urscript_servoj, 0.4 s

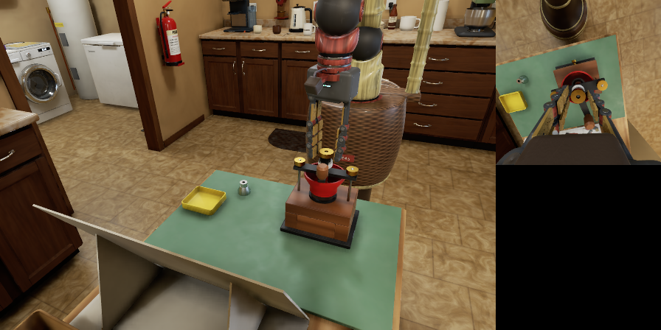R joints 1 15 24 86 0 55 -167, 629 -11 1061, 0 0 -100, 24 97 0, 41. Torso joints 254. Camera 1267 78 1399, -79 -35 -51, -38 93 -5
servoj([0.0187, 0.2680, 0.4206, 1.4996, -0.0019, 0.9531, -2.9160])
rq_move(176)
set_torso([0.254])

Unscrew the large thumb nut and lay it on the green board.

servoj([0.0205, 0.2684, 0.4210, 1.4962, 0.0022, 0.9583, -2.0990])
